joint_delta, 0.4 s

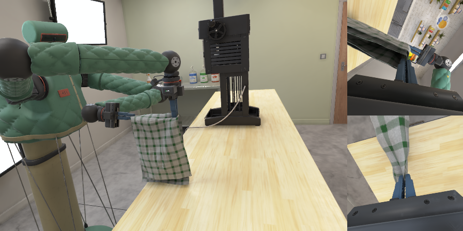R joints 108 43 -109 96 -78 82 -127, 836 -231 1258, 0 0 -100, 5 100 0, 4. L joints 75 6 -95 120 -12 -113 12, 636 -220 1250, 99 -4 -9, 10 20 97, 3. Torso joints 861. Camera 1092 -1110 1499, -28 93 -26, 96 26 -10

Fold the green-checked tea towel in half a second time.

R501501501502500500501499 L500499500501500497499497
